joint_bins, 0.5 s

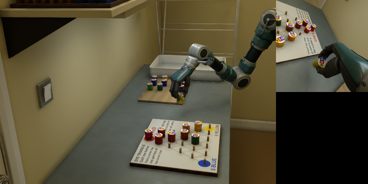R joints 4 22 26 116 23 -88 -1, 468 -391 121, 5 -2 -100, 97 -23 5, 24, tips 14 28 124, 24 67 125, 6 67 125, -10 43 56, -22 42 51. Torso joints 791. Base. Camera 1589 512 708, -64 -68 -37, -72 69 -4

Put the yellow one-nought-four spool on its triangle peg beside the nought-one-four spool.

147 105 72 135 92 122 149 26 128 128 128 128 128 128 128 128 128 128 128 128 128 128 128 128 128 128 128
